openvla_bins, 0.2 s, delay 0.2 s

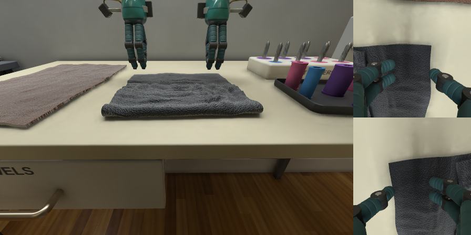R 98 -161 429, 1 87 49, 0 49 -87, 50, tips 0 -34 145, 12 33 147, -12 33 146. L -99 -161 427, 2 87 50, 0 -50 87, 50, tips 0 34 146, 12 -33 147, -12 -33 147. Base. Head 0 30. Camera 928, 0 -87 -50

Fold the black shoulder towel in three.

128 137 134 128 128 128 102 128 128 128 128 128 128 128 128 128 128 139 133 128 128 128 101 128 128 128 128 128 128 128 128 128 128 128 128 128 128
